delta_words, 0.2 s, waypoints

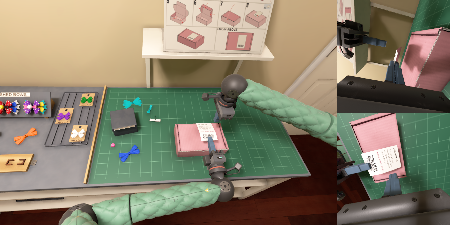R 265 624 438, 0 100 0, -8 0 100, 0. L 235 672 357, -7 0 100, 0 100 0, 0. Base. Camera 796, 6 80 60, 100 -7 0

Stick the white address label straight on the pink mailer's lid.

R left 20 down 40 tipaway 0 open 1 L right 5 down 20 tipaway 0 open 1 B500500500
